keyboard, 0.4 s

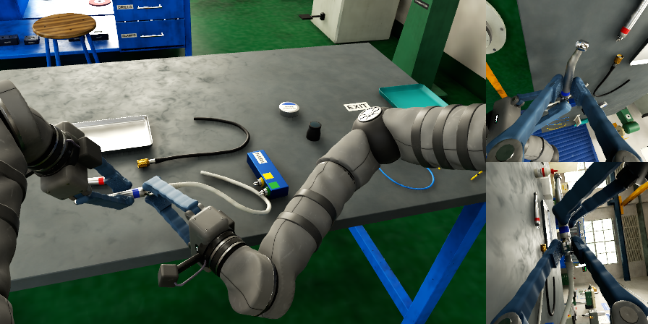R -129 493 518, -71 -3 71, -2 -100 -6, 16. L -184 486 504, 35 84 42, -26 -34 90, 13. Camera 588, 3 63 78, 100 -4 0

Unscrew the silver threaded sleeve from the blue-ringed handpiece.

R> s1 z13 L> x13
